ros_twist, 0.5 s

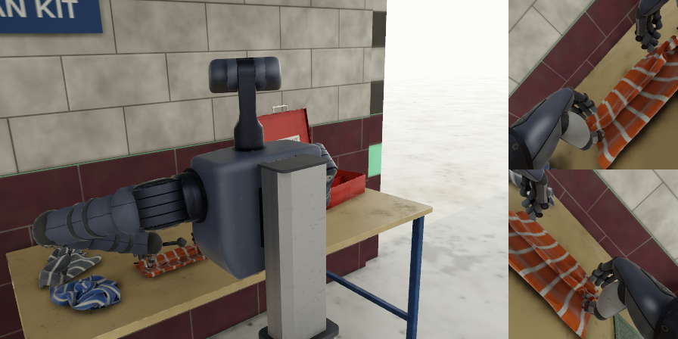R 569 -114 32, 39 -1 -92, 90 22 38, 36, tips 15 21 124, 21 73 126, 4 71 125, -13 72 122, -28 73 109. L 570 96 33, 40 -1 -92, -88 27 -39, 35, tips 15 -22 124, 21 -72 125, 4 -72 126, -12 -70 122, -28 -72 109. Base. Camera -733 539 697, 79 -56 -25, -58 -81 -4

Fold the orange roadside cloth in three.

right_twist: {linear: {x: -0.023, y: 0.001, z: -0.002}, angular: {x: 0.00, y: 0.26, z: 0.00}}
right_gripper: {position: 0.037}
right_thumb: {thumb_x: 0.001, thumb_y: 0.003, thumb_z: -0.001}
right_index: {index_x: 0.000, index_y: 0.000, index_z: 0.000}
right_middle: {middle_x: 0.000, middle_y: 0.000, middle_z: 0.000}
right_ring: {ring_x: 0.000, ring_y: 0.000, ring_z: 0.000}
right_little: {little_x: 0.000, little_y: 0.000, little_z: 0.000}
left_twist: {linear: {x: -0.020, y: 0.000, z: -0.001}, angular: {x: 0.00, y: 0.27, z: 0.00}}
left_gripper: {position: 0.036}
left_thumb: {thumb_x: 0.000, thumb_y: -0.002, thumb_z: 0.000}
left_index: {index_x: 0.001, index_y: 0.002, index_z: 0.000}
left_middle: {middle_x: 0.000, middle_y: 0.000, middle_z: 0.000}
left_ring: {ring_x: -0.001, ring_y: -0.004, ring_z: -0.002}
left_little: {little_x: 0.001, little_y: -0.003, little_z: -0.001}
cmd_vel: {linear: {x: 0.000, y: 0.000}, angular: {z: 0.000}}
